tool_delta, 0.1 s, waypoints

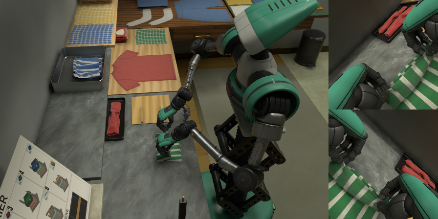R 4 1131 1125, 2 100 -4, -97 1 -24, 0, tips 16 42 122, 21 57 125, 4 57 125, -12 52 122, -27 54 110. L 5 1129 983, 2 100 4, 98 -1 -21, 0, tips 16 -43 122, 21 -58 125, 4 -56 124, -13 -52 121, -28 -54 109. Base. Camera 1210, 0 66 75, 100 0 0

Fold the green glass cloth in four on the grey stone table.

R502478522t500509496i499491497m501497498r500500500l500501500 L506522521499501500500t501490496i500508497m500502499r500500500l500499500 B500500500
